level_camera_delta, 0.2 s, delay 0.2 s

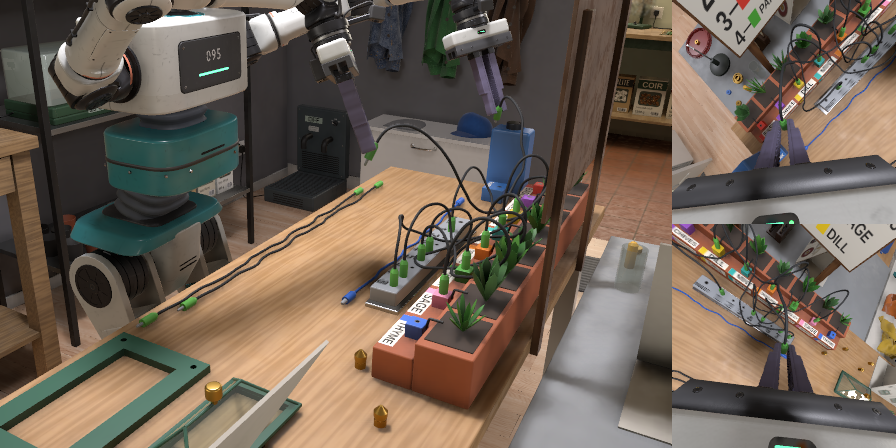R 59 306 1077, 35 89 -29, -11 -27 -96, 12. L 334 305 1374, 32 91 -26, -90 21 -37, 12. Base. Camera 1412, 1 38 92, 100 -2 0

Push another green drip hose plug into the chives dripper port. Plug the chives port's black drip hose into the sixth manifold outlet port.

R541547509507519473488 L537534481472485497488 B500500500
